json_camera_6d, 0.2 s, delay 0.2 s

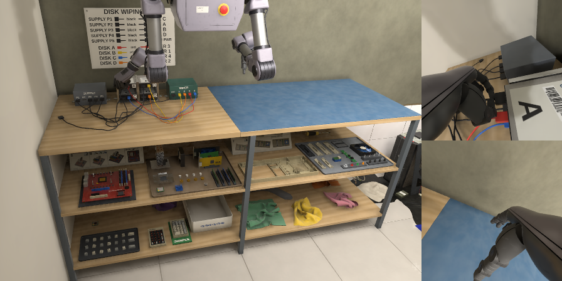R 195 -417 1947, -3 88 48, 9 -47 88, 96, tips 15 -12 123, 26 105 124, 5 106 125, -16 106 122, -40 102 103. L -493 -282 1848, -13 77 62, 82 -26 50, 0, tips 15 -40 108, 21 -51 110, 5 -45 63, -12 -43 56, -28 -40 51. Base. Camera 736, 3 -88 -47
{"right": {"position": [0.195, -0.417, 1.947], "rotation": [-0.996, -0.071, 0.060, 0.087, -0.471, 0.878], "gripper": 0.096, "thumb": [0.015, -0.012, 0.123], "index": [0.026, 0.105, 0.124], "middle": [0.005, 0.106, 0.125], "ring": [-0.016, 0.106, 0.122], "little": [-0.040, 0.102, 0.103]}, "left": {"position": [-0.493, -0.282, 1.848], "rotation": [-0.550, -0.580, 0.601, 0.825, -0.263, 0.500], "gripper": 0.000, "thumb": [0.015, -0.040, 0.108], "index": [0.021, -0.051, 0.110], "middle": [0.005, -0.045, 0.063], "ring": [-0.012, -0.043, 0.056], "little": [-0.028, -0.040, 0.051]}, "base": [0.000, 0.000, 0.000]}

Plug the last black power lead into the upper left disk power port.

{"right": {"position": [0.195, -0.418, 1.948], "rotation": [-0.996, -0.071, 0.060, 0.087, -0.472, 0.877], "gripper": 0.096, "thumb": [0.015, -0.012, 0.123], "index": [0.026, 0.105, 0.124], "middle": [0.005, 0.106, 0.125], "ring": [-0.016, 0.106, 0.122], "little": [-0.040, 0.102, 0.103]}, "left": {"position": [-0.492, -0.278, 1.844], "rotation": [-0.550, -0.583, 0.598, 0.824, -0.263, 0.501], "gripper": 0.000, "thumb": [0.016, -0.047, 0.104], "index": [0.020, -0.042, 0.104], "middle": [0.005, -0.045, 0.063], "ring": [-0.012, -0.043, 0.056], "little": [-0.028, -0.040, 0.051]}, "base": [0.000, 0.000, -0.001]}
